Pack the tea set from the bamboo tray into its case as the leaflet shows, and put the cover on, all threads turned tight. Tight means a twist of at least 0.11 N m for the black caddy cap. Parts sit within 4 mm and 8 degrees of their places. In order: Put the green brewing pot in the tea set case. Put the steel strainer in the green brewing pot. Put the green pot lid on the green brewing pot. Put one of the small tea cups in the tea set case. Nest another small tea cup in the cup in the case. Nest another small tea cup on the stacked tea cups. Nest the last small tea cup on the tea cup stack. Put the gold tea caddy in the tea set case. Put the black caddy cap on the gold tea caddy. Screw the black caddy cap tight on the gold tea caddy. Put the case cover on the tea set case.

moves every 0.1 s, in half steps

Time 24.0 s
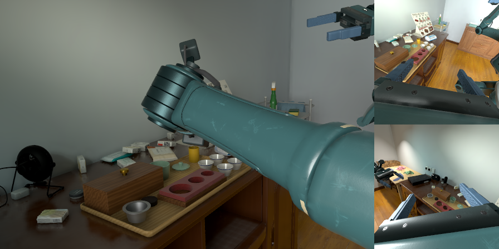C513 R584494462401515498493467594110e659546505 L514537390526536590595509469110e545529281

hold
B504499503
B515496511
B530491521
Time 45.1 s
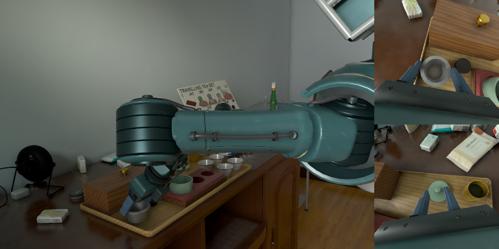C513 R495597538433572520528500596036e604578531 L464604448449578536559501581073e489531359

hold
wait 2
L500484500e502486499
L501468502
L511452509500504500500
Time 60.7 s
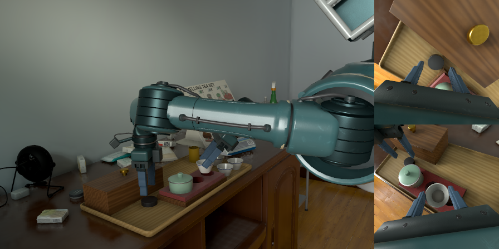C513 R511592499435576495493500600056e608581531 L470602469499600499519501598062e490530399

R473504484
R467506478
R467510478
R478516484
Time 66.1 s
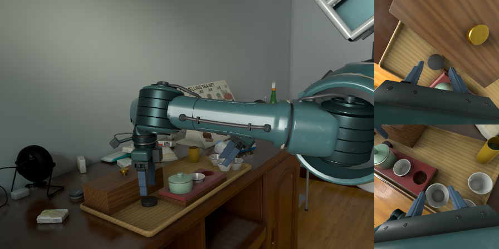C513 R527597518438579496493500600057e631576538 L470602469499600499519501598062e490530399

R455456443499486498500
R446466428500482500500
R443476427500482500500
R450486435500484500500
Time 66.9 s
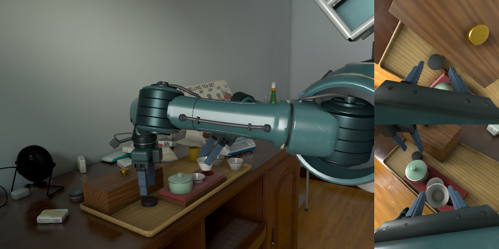C513 R511589497441579485476500597057e606577533 L470602469499600499519501598062e490530399

hold
hold
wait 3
R487504494
R473506488
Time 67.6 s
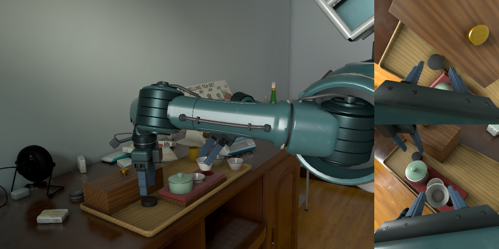C513 R511589497441579486476500597057e605577533 L470602469499600499519501598062e490530399

R463508483
R464512483
R477518489
R490522497
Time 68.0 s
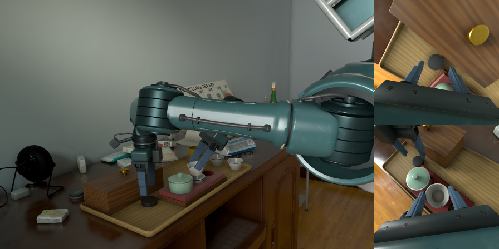C513 R503592494441579486476500597057e599577529 L470602469499600499519501598062e490530399

R497530499
R500534500
R500528500
R500518500
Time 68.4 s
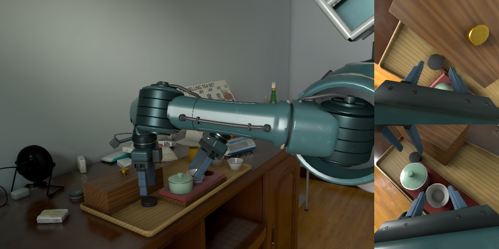C513 R503598494441579485476500597057e601580528 L470602469499600499519501598062e490530399

R500510500
hold
hold
R502504499500498500510
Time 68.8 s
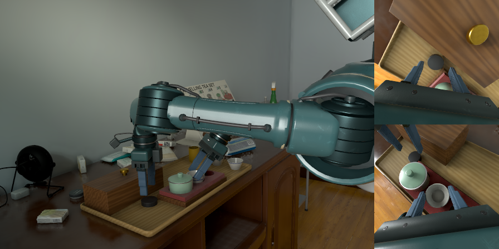C513 R503599494440579485476500597057e601580528 L470602469499600499519501598062e490530399

R502504499500498500508
hold
hold
hold
hold
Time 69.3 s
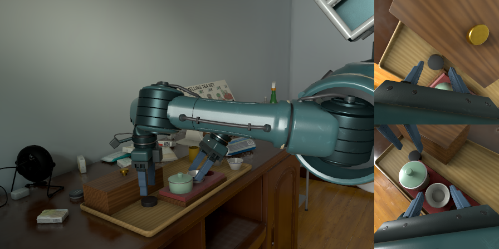C513 R503600494440579485475500597065e602581528 L470602469499600499519501598062e490530399

R501480502
R506464506500504500500
R526466527500514500500
R551480550499526498500
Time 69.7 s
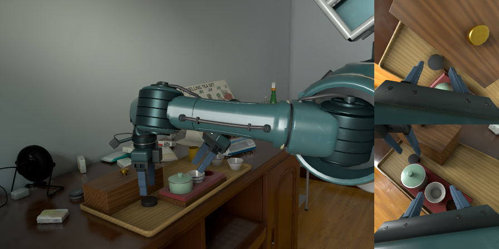C513 R507594498439579489482500598065e603579530 L470602469499600499519501598062e490530399

R567490566499534498500e565504524
R574498574500536500509
R579502576500538500500
R579500576499538498500
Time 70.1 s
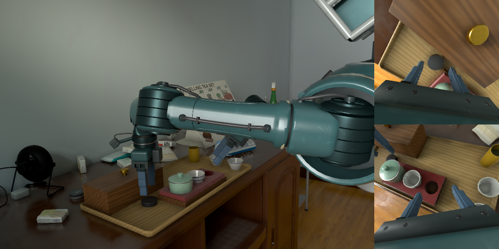C513 R523593513439579506510500600074e619579535 L470602469499600499519501598062e490531399

R578500575499538498500
R575502571500538500500
R568506563502536499500
R557510555501530497500
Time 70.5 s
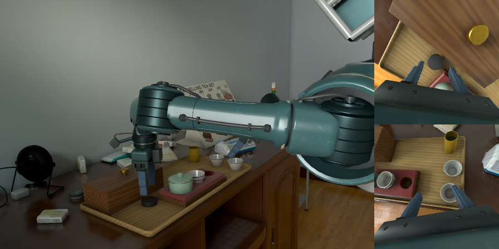C513 R539593528443579522536500593074e636576538 L470602469499600499519501598062e490531399

R541512539499520498500
R526514525500512500500
R512510511500506500500
hold
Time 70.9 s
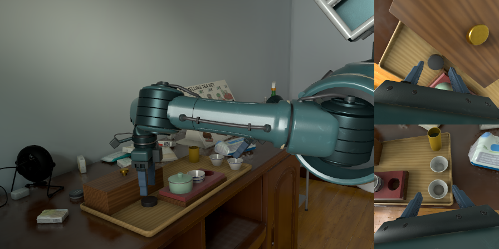C513 R544596532445579526543500590074e643574538 L470602469499600499519501598062e490531399

hold
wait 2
R491510505
R484520510
R482526510
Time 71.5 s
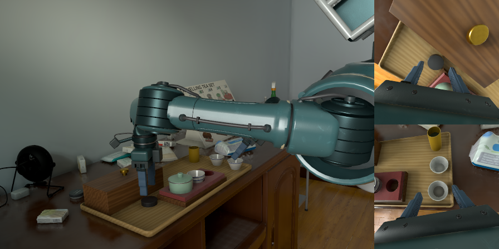C513 R543597533445579526543500590074e642575538 L470602469499600499519501598062e490531399

R486528509
R489526506
R493520504
R496510501
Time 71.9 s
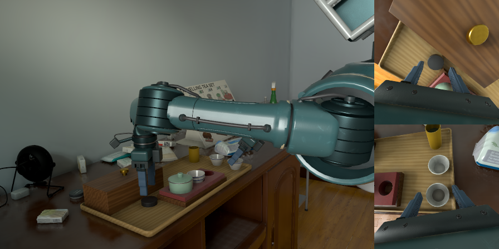C513 R540603535445579526543500590074e641577537 L470602469499600499519501598062e490530399

hold
R500500500
R500500500500500500478
hold
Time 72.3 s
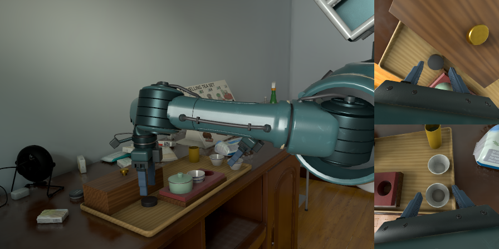C513 R539603535445579526543500590071e641577537 L470602469499600499519501598062e490531399

hold
hold
hold
hold
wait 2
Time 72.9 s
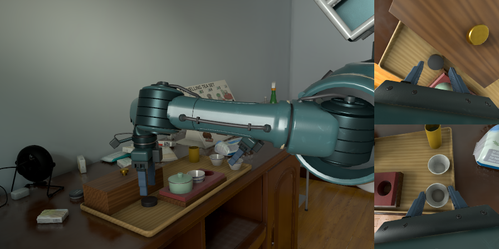C513 R539603535445579526543500590057e641577537 L470602469499600499519501598062e490531399

R500482500
R497464499
R487454486500492500500
R472452467500484500500
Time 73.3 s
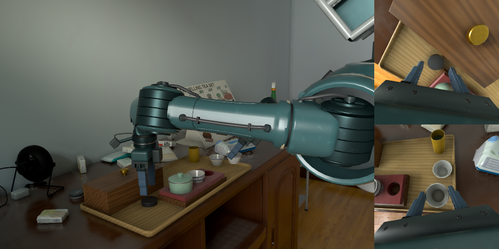C513 R537596533444579524540500592057e638576538 L470602469499600499519501598062e490531399

R456460445500474500500
R446472430500468500500
R440478423500464500500
R439478421501462502500
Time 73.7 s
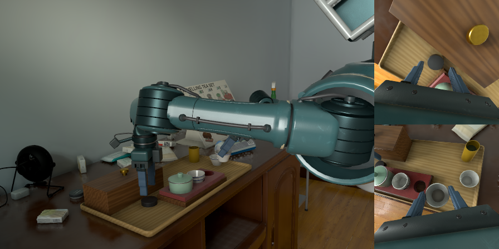C513 R526590518440579510516500599057e624577537 L470602469499600499519501598062e490531399

R442478423500464500500
R445480426500464500500
R452486434500468500500
R460492446500472500500
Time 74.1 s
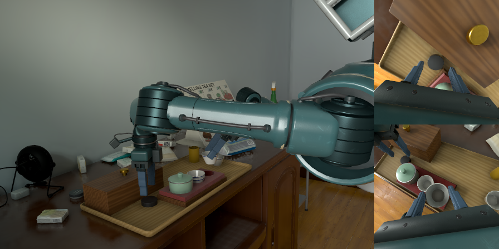C513 R515586504440580497494499600057e609577534 L470602469499600499519501598062e490530399

R472498461498480501500
R481504475499490503500
R492504488501496502500
R497502497
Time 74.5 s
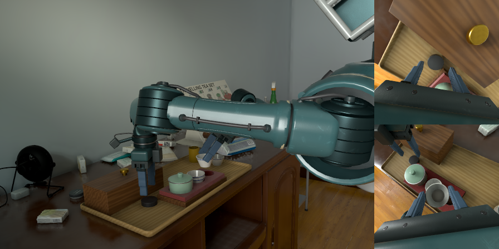C513 R511587498440579491484499599057e605577532 L470602469499600499519501598062e490530399

R500500500
hold
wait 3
R487502494
R474504486
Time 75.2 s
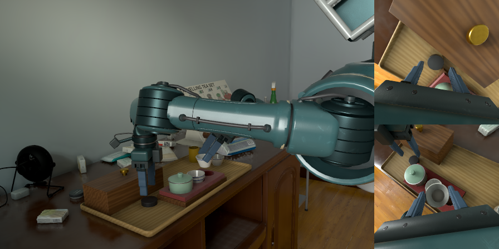C513 R510587498440579491484499599057e604577532 L470602469499600499519501598062e490531399

R466508480
R466510482
R479516488
R492522494
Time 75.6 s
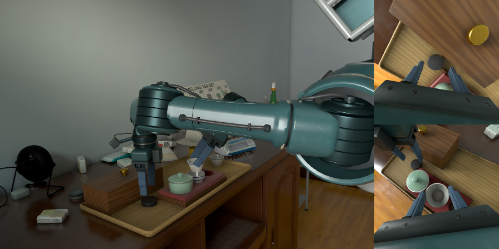C513 R504589494440579491484499599057e598577529 L470602469499600499519501598062e490530399

R499530498
R500532500
R500528500
R500518500
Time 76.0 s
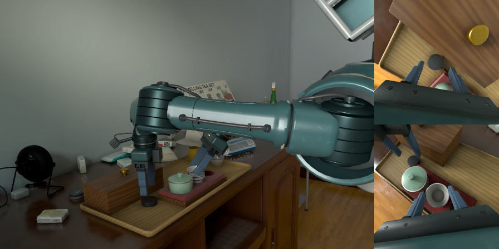C513 R503596494440579491484499599057e600580528 L470602469499600499519501598062e490531399

R500510500
hold
hold
R501502502499500498510
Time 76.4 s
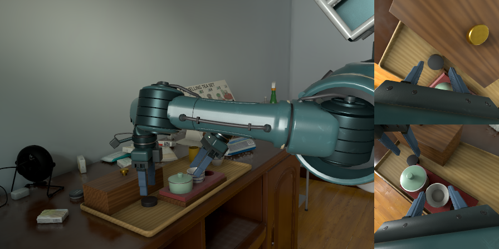C513 R503597494439579491484499599057e600581528 L470602469499600499519501598062e490530399

R501502502499500498508
R500502500
hold
hold
hold
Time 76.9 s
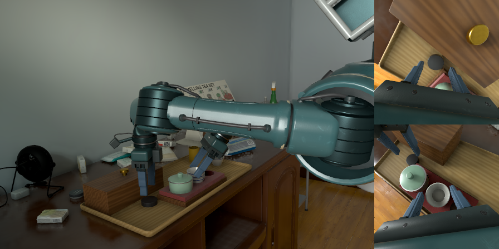C513 R503597494440579491484500599065e600581528 L470602469499600499519501598062e490531399

R501482502
R502466506500502500500
R509466520501512502500
R517476537501522502500
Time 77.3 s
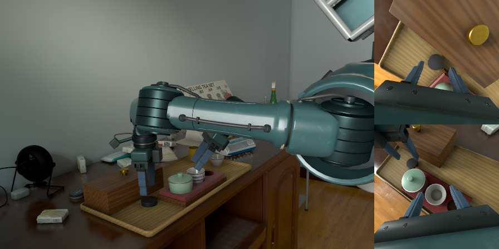C513 R505591497439579494490499599065e600578529 L470602469499600499519501598062e490531399

R521488550501530502500
R525496559500534500509
R526500563500534500500
R528500562501536502500
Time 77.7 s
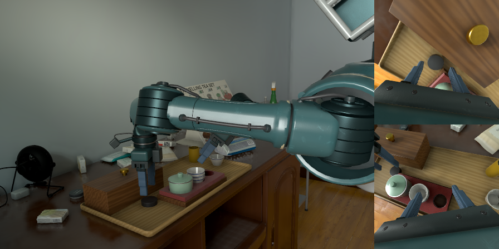C513 R509590508439579508511499599074e605578532 L470602469499600499519501598062e490531399

R527500560501536502500
R530500562501536502500
R530500562501536502500
R530500562501536502500
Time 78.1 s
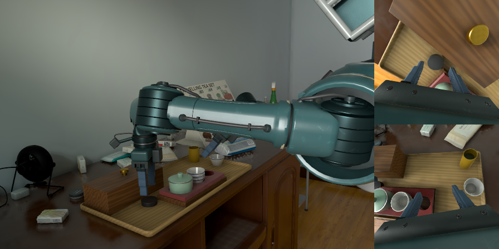C513 R516590521441577524538500593074e611579534 L470602469499600499519501598062e490531399

R529502560500536500500
R528504558501536502500
R528506556503536501500
R526510550501536502500
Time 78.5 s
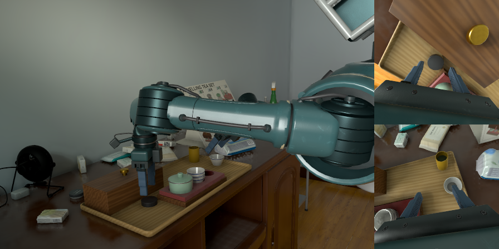C513 R522591534449577539561500579074e615579535 L470602469499600499519501598062e490531399

R525518548500532500500e512498504
R524522545500528500500e517488511
R518518534503520501500e511490509
R510512518500512500500e505498502
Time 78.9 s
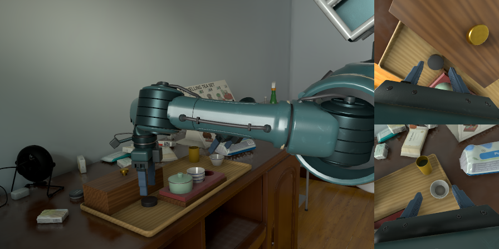C513 R527595543458576549577501564074e618578536 L470602469499600499519501598062e490531399

R504508507500506500500
hold
hold
hold
hold
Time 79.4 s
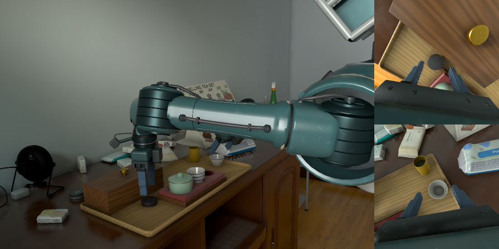C513 R527595544459576550578501563074e618578536 L470602469499600499519501598062e490531399

R494510508
R489520517
R489528517
R490528514
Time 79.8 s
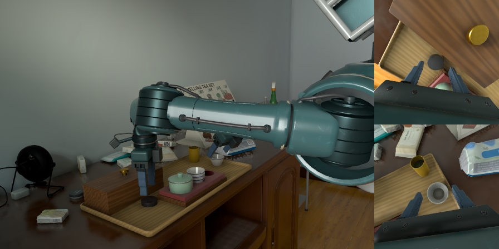C513 R526599547459576550578501563074e618579536 L470602469499600499519501598062e490531399

R491524510502500499500
R494520506
R499512503
hold
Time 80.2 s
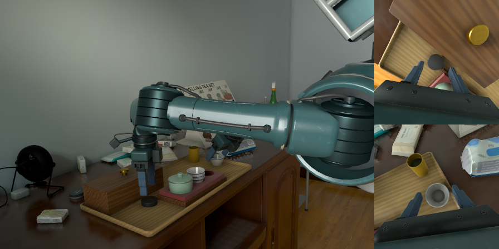C513 R524603548459576551578500563074e618580535 L470602469499600499519501598062e490531399

R500500500
R500500500500500500478
hold
R500500500
hold
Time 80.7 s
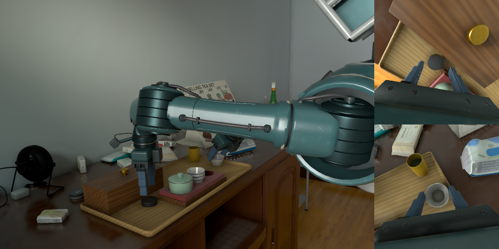C513 R524603548459576551578500563057e618580535 L470602469499600499519501598062e490531399

hold
hold
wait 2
R500484500
R499466498
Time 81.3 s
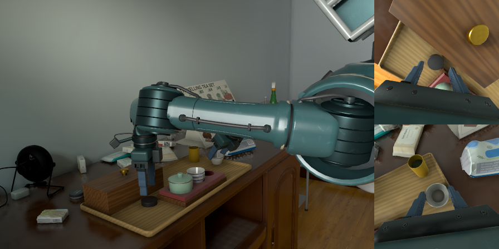C513 R524601548459576551578500563057e618579535 L470602469499600499519501598062e490531399

R495454485500494500500
R488452466500486500500
R484460442500476500500
R480470422500470500500
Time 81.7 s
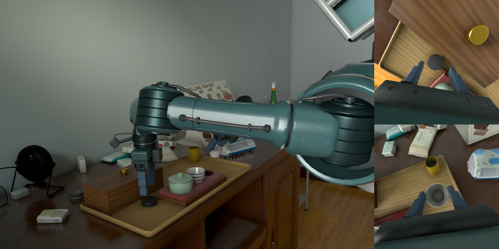C513 R522593541454576546571500570057e615577536 L470602469499600499519501598062e490531399

R478476412500466500500
R476476411500464500500
R476476411498464501500
R478478410498466501500
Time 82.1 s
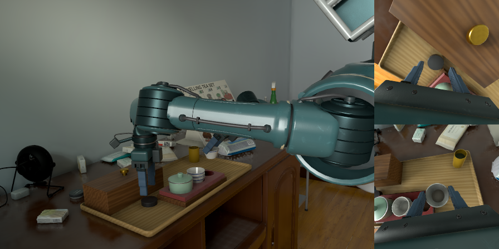C513 R517587520443576531548500588057e609576534 L470602469499600499519501598062e490531399

R480478412500464500500
R480480418500466500500
R484486427500470500500
R486492441500474500500
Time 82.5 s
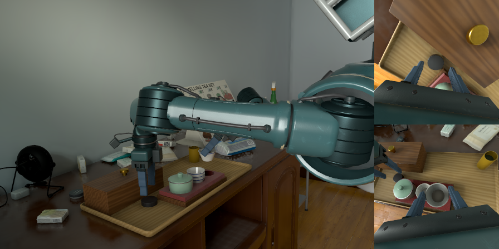C513 R513583503437576517526499597057e603576532 L470602469499600499519501598062e490531399

R490498457500482500500
R494504470500490500500
R497504484
R499502496498498501500
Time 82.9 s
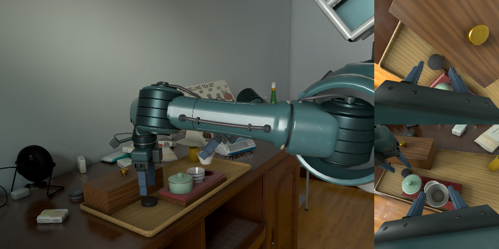C513 R512584497436576513519499598057e600576531 L470602469499600499519501598062e490531399

hold
hold
hold
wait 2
R486502496
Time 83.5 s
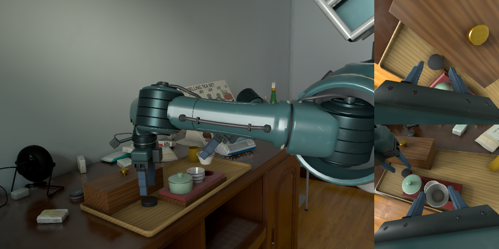C513 R512584497436576512519500598057e600576531 L470602469499600499519501598062e490531399

R471506491
R464510487
R466512486
R476516491
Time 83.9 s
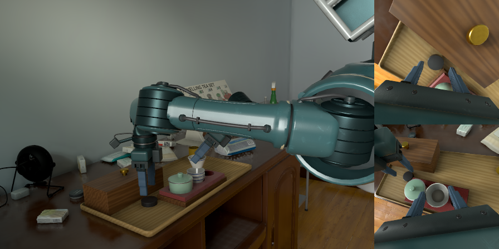C513 R505586495436576512519500598057e595577528 L470602469499600499519501598062e490531399

R490522497
R500530500
R500532500
R500528500
